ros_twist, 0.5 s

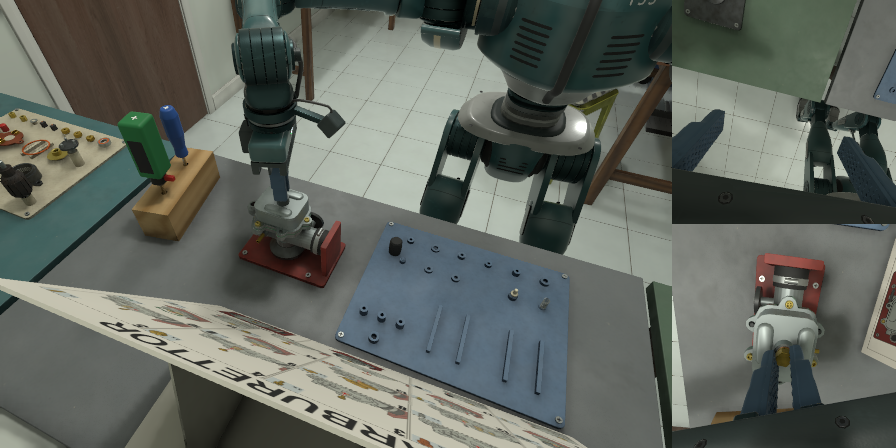R 461 -365 146, 0 0 -100, 95 32 0, 13. L 331 366 307, 0 0 -100, 0 -100 0, 110. Base. Camera 861 -113 563, -63 -25 -73, -37 93 0

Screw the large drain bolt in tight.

right_twist: {linear: {x: 0.000, y: 0.000, z: 0.000}, angular: {x: 0.00, y: 0.00, z: -0.02}}
right_gripper: {position: 0.028}
left_twist: {linear: {x: 0.000, y: 0.000, z: 0.000}, angular: {x: 0.00, y: 0.00, z: 0.00}}
left_gripper: {position: 0.110}
cmd_vel: {linear: {x: 0.000, y: 0.000}, angular: {z: 0.000}}
